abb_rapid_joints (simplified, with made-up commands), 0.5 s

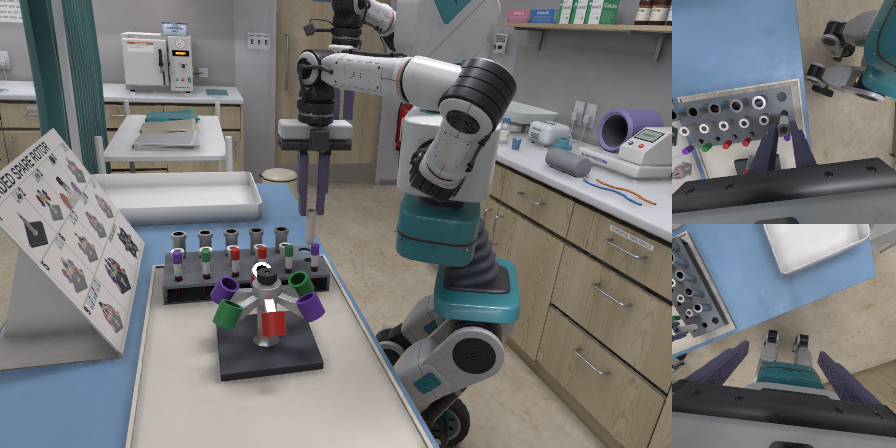R joints 146 1 -96 78 -34 98 -102, 299 57 281, 0 0 -100, 0 -100 0, 128. L joints 21 127 2 126 133 -89 -31, 273 356 158, 1 0 -100, -87 -50 -1, 23. Torso joints 261. Base. Camera 13 1221 486, 22 -90 -37, -96 -26 6
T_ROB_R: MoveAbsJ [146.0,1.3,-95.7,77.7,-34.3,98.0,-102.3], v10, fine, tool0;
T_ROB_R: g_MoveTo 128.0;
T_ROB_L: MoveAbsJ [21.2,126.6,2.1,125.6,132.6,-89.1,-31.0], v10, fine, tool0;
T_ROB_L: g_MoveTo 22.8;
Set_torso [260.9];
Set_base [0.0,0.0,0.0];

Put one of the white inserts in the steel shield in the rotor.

T_ROB_R: MoveAbsJ [146.0,1.4,-95.7,77.9,-34.3,97.9,-102.3], v10, fine, tool0;
T_ROB_L: MoveAbsJ [41.0,118.8,-14.9,107.0,130.5,-102.5,-48.9], v200, fine, tool0;
T_ROB_L: g_MoveTo 0.2;
